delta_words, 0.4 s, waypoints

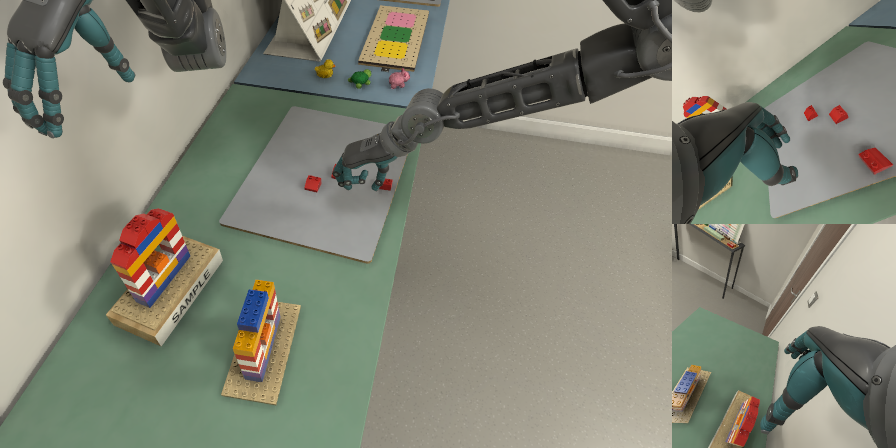R -290 325 466, 0 100 0, -47 0 -88, 96, tips 15 -12 123, 21 106 124, 4 106 125, -13 107 122. L 50 686 685, 0 100 -1, 98 0 -21, 39, tips 15 -20 124, 24 -73 125, 6 -73 125, -10 -40 66. Base. Camera 800, 0 77 64, 100 0 0

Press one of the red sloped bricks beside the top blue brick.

R right 0 tipaway 0 L right 60 down 43 away 96 cw 1 close 1t500500500i500500500m500500500r500500499 B500500500
